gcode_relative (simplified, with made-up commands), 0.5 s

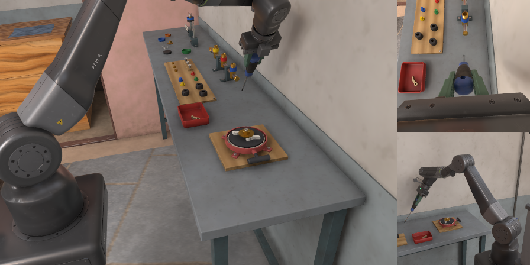R 674 341 182, 0 55 -84, 100 6 3, 31. Base. Camera 309 -584 542, 15 83 -53, 97 -22 -6

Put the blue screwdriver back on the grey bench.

G91 G1 X35.5 Y-19.7 Z-57.1 A0.8 B2.2 C-3.3 S24.9
